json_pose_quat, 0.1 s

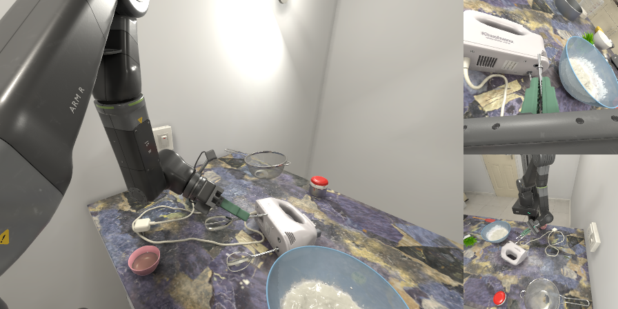R 494 104 114, 49 -74 -46, -44 -66 61, 4. Camera 192 -178 457, 62 67 -40, 74 -68 1
{"arm": {"position": [0.494, 0.104, 0.114], "rotation": [0.398, 0.847, -0.099, 0.337], "gripper": 0.004}}

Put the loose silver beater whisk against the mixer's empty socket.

{"arm": {"position": [0.475, 0.074, 0.093], "rotation": [0.416, 0.847, -0.017, 0.329], "gripper": 0.000}}
